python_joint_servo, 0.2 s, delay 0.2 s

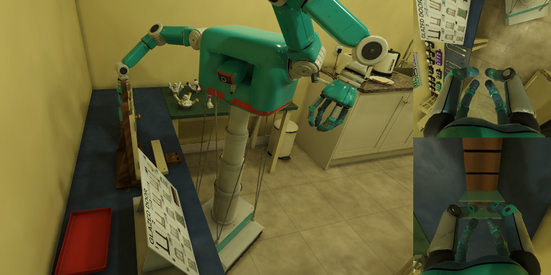R joints -1 87 -39 79 98 -50 60, 257 -665 901, 1 3 -100, 27 -96 -2, 26, tips 0 -19 123, 20 0 123, 0 20 123, -20 0 123. L joints 141 16 117 134 -112 -73 -75, 274 442 1261, 30 -15 -94, -81 -56 -16, 19, tips 0 16 123, 17 0 123, 0 -16 123, -17 0 123. Torso joints 612. Base. Camera 940 606 1585, -63 -55 -55, -69 72 7
right.servo_j([-0.015, 1.519, -0.676, 1.372, 1.707, -0.877, 1.052])
right.gripper.move(0.026)
right.move_thumb(0.000, -0.019, 0.123)
right.move_index(0.020, 0.000, 0.123)
right.move_middle(0.000, 0.020, 0.123)
right.move_ring(-0.020, 0.000, 0.123)
left.servo_j([2.463, 0.271, 2.045, 2.346, -1.959, -1.269, -1.313])
left.gripper.move(0.019)
left.move_thumb(0.000, 0.016, 0.123)
left.move_index(0.017, 0.000, 0.123)
left.move_middle(0.000, -0.016, 0.123)
left.move_ring(-0.017, 0.000, 0.123)
torso.move(0.612)
base.move(0.000, 0.000, 0.000)

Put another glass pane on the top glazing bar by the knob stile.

right.servo_j([0.014, 1.485, -0.700, 1.372, 1.647, -0.880, 1.108])
right.gripper.move(0.025)
right.move_middle(0.000, 0.020, 0.124)
right.move_ring(-0.020, 0.000, 0.124)
left.move_index(0.018, 0.000, 0.123)
left.move_middle(0.000, -0.017, 0.123)
